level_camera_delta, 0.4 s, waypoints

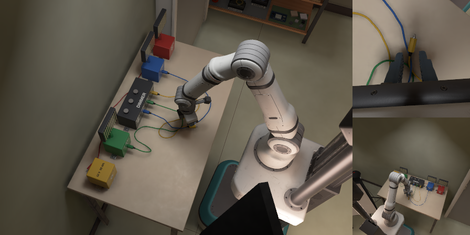R 109 1344 710, 17 98 5, 31 0 -95, 25. Base. Camera 1416, 3 88 47, 100 -3 0

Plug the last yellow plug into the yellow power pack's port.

R500510502500535500500
